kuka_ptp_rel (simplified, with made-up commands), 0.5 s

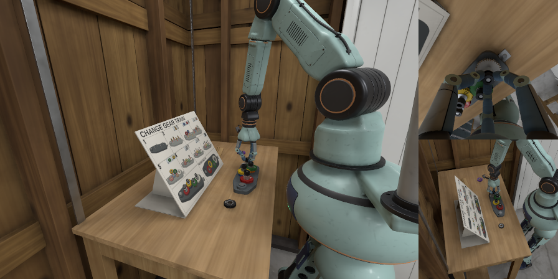R joints 42 35 128 10 14 114, 272 -259 62, 0 -1 -100, -97 -24 0, 17, tips 0 -16 146, 12 10 146, -16 7 147. Torso joints 320. Base. Camera 154 580 404, 33 -90 -29, -94 -34 -2

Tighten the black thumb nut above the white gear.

PTP_REL {A1 0.26, A2 -0.16, A3 0.39, A4 1.75, A5 -0.36, A6 15.86}
GRIP(0.4)
SET_thumb({thumb_x 0.0, thumb_y 0.4, thumb_z -1.0})
SET_index({index_x 2.8, index_y -6.5, index_z -0.6})
SET_middle({middle_x 0.5, middle_y 7.1, middle_z 2.8})
